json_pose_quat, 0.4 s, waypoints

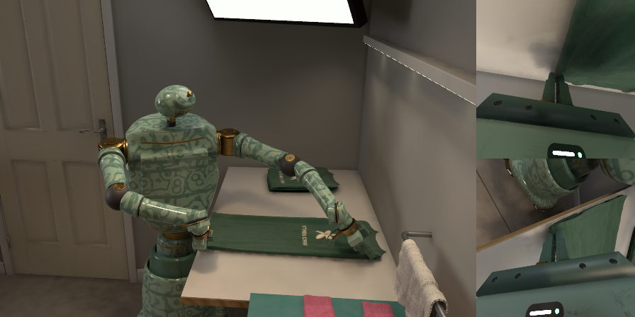R 416 62 841, -55 20 -81, -76 29 58, 4. L 642 627 845, 20 60 -78, -93 37 4, 5. Base. Camera 1886 -191 1708, -91 24 -33, 26 97 -1
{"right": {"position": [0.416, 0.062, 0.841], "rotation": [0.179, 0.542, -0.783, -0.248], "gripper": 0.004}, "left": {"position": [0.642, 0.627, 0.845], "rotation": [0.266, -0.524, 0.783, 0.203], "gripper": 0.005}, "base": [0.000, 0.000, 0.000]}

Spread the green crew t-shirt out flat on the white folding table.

{"right": {"position": [0.420, 0.061, 0.843], "gripper": 0.022}, "left": {"position": [0.646, 0.626, 0.845], "rotation": [0.265, -0.525, 0.783, 0.204], "gripper": 0.022}, "base": [0.000, 0.000, -0.001]}
